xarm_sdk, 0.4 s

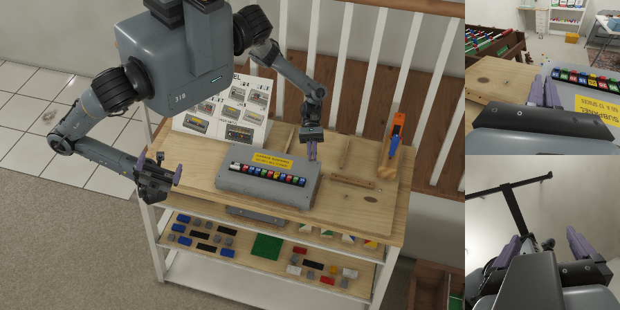R 240 -246 580, 38 0 92, 73 61 -31, 94. L 205 411 133, 72 -61 -33, -68 -72 -15, 8. Base. Camera 1145 -676 1625, -56 41 -72, 62 78 -3
right.set_servo_cartesian([239.8, -246.1, 580.4, -18.3, 13.5, -54.2])
right.set_gripper_position(850)
left.set_servo_cartesian([204.7, 411.5, 133.0, -155.9, -68.6, -66.3])
left.set_gripper_position(72)
base.move(0.0, 0.0, 0.0)

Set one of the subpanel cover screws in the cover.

right.set_servo_cartesian([239.9, -246.1, 580.4, -18.3, 13.5, -54.2])
left.set_servo_cartesian([176.5, 424.4, 121.0, -177.9, -77.6, -29.8])
left.set_gripper_position(47)
base.move(0.0, -0.2, 0.0)
